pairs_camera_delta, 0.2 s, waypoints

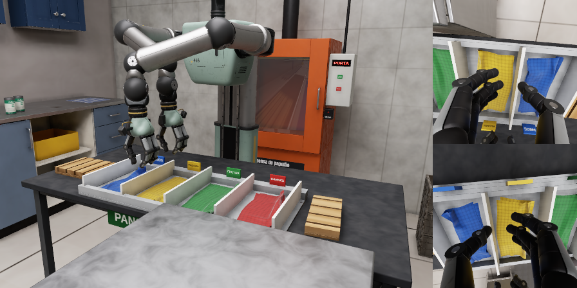R -163 16 1270, 7 97 21, 89 4 -45, 25, tips 0 -33 145, 23 20 147, 0 10 147, -23 20 147. L -246 54 1113, 2 97 23, -89 -9 44, 25, tips 0 33 145, 23 -20 147, 0 -10 147, -23 -20 146. Base. Camera 460, 1 -97 -25

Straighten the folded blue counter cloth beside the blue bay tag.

R: position x=-3 y=-1 z=+2 rotation rx=-0.2 ry=+0.1 rz=-0.2 grip=+1 thumb thumb_x=+0 thumb_y=-1 thumb_z=+0 index index_x=+0 index_y=+0 index_z=+0 middle middle_x=+0 middle_y=+0 middle_z=+0 ring ring_x=+0 ring_y=+0 ring_z=+0 | L: position x=-3 y=-1 z=+2 rotation rx=-0.2 ry=+0.0 rz=-0.2 grip=-1 thumb thumb_x=+0 thumb_y=-1 thumb_z=+0 index index_x=+0 index_y=+0 index_z=+0 middle middle_x=+0 middle_y=+1 middle_z=+0 ring ring_x=+0 ring_y=+0 ring_z=+0 | base forward=+4 left=-44 turn_left=+0.0
